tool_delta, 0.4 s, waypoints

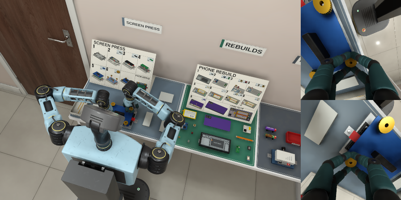R -74 1348 806, 0 100 0, -92 0 -40, 0, tips 19 -5 131, 19 5 131, -19 6 131, -19 -5 130. L -218 1348 741, 0 100 0, -63 0 -78, 0, tips 19 5 130, 19 -6 131, -19 -6 130, -19 5 130. Base. Camera 1399, 3 84 54, 100 -3 0

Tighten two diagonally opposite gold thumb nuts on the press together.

R500500500500500550500t499512494i500481490m500480489r500518490 L501500499500500549501t500489495i500518490m500517491r500482490 B500500500
